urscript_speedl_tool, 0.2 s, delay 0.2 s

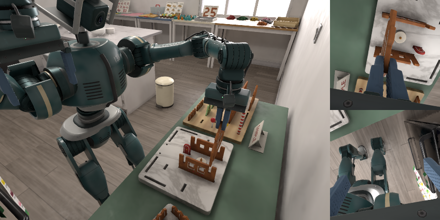R -258 180 363, 0 100 0, -64 0 -77, 110. L 165 353 448, 0 100 0, -87 0 49, 6. Base. Camera 573, -1 55 83, 100 1 0

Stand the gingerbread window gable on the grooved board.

speedl(in_tool([0.000, 0.000, 0.000, 0.00, 0.00, 0.00]), a=5) # right
rq_move(0) # right
speedl(in_tool([0.000, 0.000, 0.000, 0.00, 0.00, 0.00]), a=5) # left
rq_move(254) # left
set_base([0.000, 0.000, 0.00])
